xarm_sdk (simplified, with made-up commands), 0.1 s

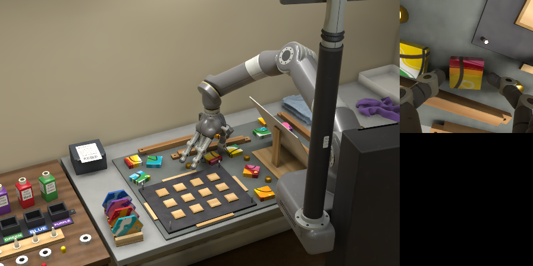R 708 201 43, 0 0 -100, -46 89 0, 67, tips 0 -47 176, 30 125 157, 0 44 178, -30 125 157. Base. Camera -1204 769 1363, 82 -22 -52, -27 -96 -1
arm.set_servo_cartesian([708.4, 201.4, 42.5, -179.8, 0.0, -152.5])
arm.set_gripper_position(375)
arm.move_thumb(0.0, -46.8, 176.0)
arm.move_index(30.3, 124.5, 157.0)
arm.move_middle(0.0, 43.7, 177.9)
arm.move_ring(-30.3, 124.6, 157.0)
base.move(0.0, 0.0, 0.0)

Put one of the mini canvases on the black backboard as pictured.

arm.set_servo_cartesian([708.5, 201.5, 40.2, -179.8, -0.1, -152.5])
arm.move_thumb(0.0, -46.4, 176.0)
arm.move_index(30.3, 124.5, 157.1)
arm.move_middle(0.0, 43.5, 178.1)
arm.move_ring(-30.3, 124.5, 157.1)
